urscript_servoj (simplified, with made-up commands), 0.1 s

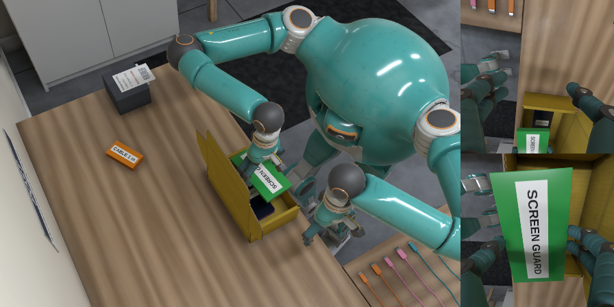R joints 114 49 -67 118 -81 95 -78, 394 -40 112, 0 0 -100, 99 -11 0, 79, tips 0 -51 146, 12 46 147, -12 46 147. L joints 113 78 -62 122 -73 97 65, 421 195 163, 1 0 -100, 99 -12 1, 78, tips 0 48 146, 12 -47 146, -12 -47 147. Torso joints 381. Base. Camera 905 369 1199, -38 -39 -84, -74 67 2
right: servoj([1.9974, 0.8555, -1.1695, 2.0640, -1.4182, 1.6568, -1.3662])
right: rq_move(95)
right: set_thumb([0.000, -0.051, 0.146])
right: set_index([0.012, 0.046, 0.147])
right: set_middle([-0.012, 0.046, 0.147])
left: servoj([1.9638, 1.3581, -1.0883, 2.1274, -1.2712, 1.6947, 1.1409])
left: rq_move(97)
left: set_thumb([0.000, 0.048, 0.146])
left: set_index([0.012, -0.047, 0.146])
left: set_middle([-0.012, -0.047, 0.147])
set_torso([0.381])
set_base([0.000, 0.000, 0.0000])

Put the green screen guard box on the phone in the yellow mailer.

right: servoj([1.9491, 0.8472, -1.2076, 2.0493, -1.4824, 1.6230, -1.3929])
right: rq_move(125)
right: set_thumb([0.000, -0.038, 0.146])
right: set_index([0.012, 0.035, 0.146])
right: set_middle([-0.012, 0.036, 0.147])
left: servoj([1.9581, 1.3571, -1.0912, 2.1283, -1.2751, 1.6908, 1.1403])
left: rq_move(96)
left: set_index([0.012, -0.046, 0.146])
left: set_middle([-0.012, -0.048, 0.147])
set_torso([0.383])
set_base([0.000, 0.000, 0.0001])
